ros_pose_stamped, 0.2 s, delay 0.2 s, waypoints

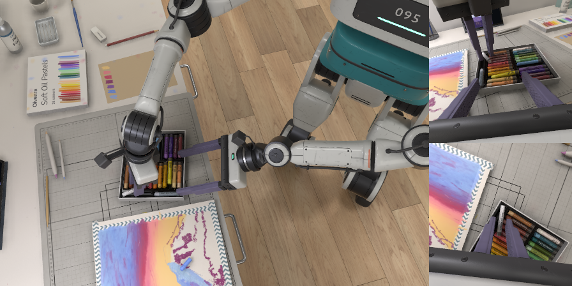R 626 -395 40, 17 -12 -98, -59 -81 0, 23. L 535 -314 36, 45 -77 -45, -86 -50 0, 95. Camera 872 -13 1048, -39 -24 -89, -50 87 -1
right_pose: {position: {x: 0.6256, y: -0.3945, z: 0.0401}, orientation: {x: 0.945, y: -0.309, z: 0.099, w: 0.033}}
right_gripper: {position: 0.0230}
left_pose: {position: {x: 0.5346, y: -0.3137, z: 0.0355}, orientation: {x: 0.739, y: -0.424, z: 0.454, w: 0.262}}
left_gripper: {position: 0.0950}

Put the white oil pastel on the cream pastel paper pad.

right_pose: {position: {x: 0.6284, y: -0.3965, z: 0.0306}, orientation: {x: 0.944, y: -0.313, z: 0.098, w: 0.033}}
right_gripper: {position: 0.0190}
left_pose: {position: {x: 0.5349, y: -0.3086, z: 0.0199}, orientation: {x: 0.747, y: -0.428, z: 0.442, w: 0.251}}
left_gripper: {position: 0.0946}
